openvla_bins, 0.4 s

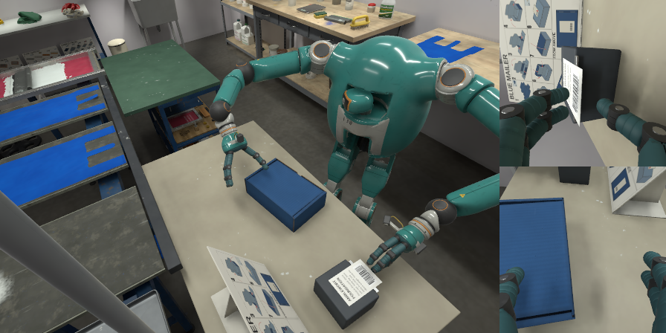R -8 26 944, 40 91 1, -83 37 -42, 126, tips 0 -75 145, 12 74 146, -12 74 146. L 340 269 744, -78 62 -5, 38 54 75, 30, tips 0 24 145, 12 -23 146, -12 -23 147. Base. Camera 817, -9 -72 -69

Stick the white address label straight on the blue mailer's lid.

128 128 128 128 128 128 255 128 128 128 128 128 128 128 128 128 115 135 125 128 128 128 61 128 128 128 128 128 128 128 128 128 128 128 128
